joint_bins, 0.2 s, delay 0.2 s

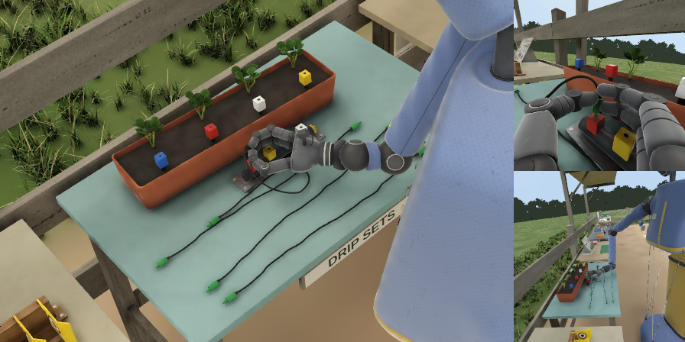R joints 46 51 -116 92 65 -6 151, 756 -282 94, 91 41 0, 41 -91 2, 0, tips 0 -14 159, 15 5 160, -15 11 161. Torso joints 911. Base. Camera -219 844 1622, 44 -52 -73, -82 -56 -10

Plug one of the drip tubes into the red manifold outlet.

128 128 128 128 128 128 128 0 128 128 128 128 128 128 128 128 128 128 128 128 128
